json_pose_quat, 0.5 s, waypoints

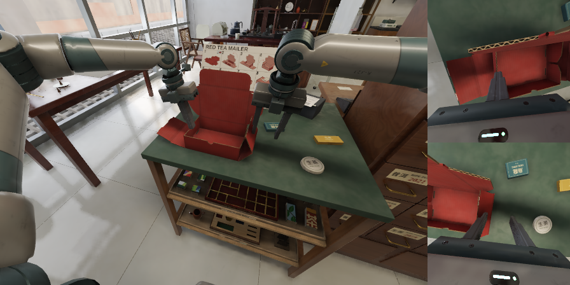R 604 -57 101, 21 3 -98, -10 -99 -5, 64. L 643 224 62, 4 -23 -97, -12 -97 23, 0. Base. Head 13 41. Camera 136 19 432, 74 17 -65, 22 -98 0
{"right": {"position": [0.604, -0.057, 0.101], "rotation": [0.021, -0.993, 0.054, -0.106], "gripper": 0.064}, "left": {"position": [0.643, 0.224, 0.062], "rotation": [0.117, 0.991, -0.057, 0.029], "gripper": 0.000}, "base": [0.000, 0.000, 0.000], "head": [0.220, 0.707]}

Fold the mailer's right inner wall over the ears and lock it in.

{"right": {"position": [0.613, 0.014, 0.088], "rotation": [-0.007, -0.993, 0.055, -0.103], "gripper": 0.068}, "left": {"position": [0.643, 0.224, 0.057], "rotation": [0.116, 0.991, -0.056, 0.026]}, "head": [0.222, 0.708]}
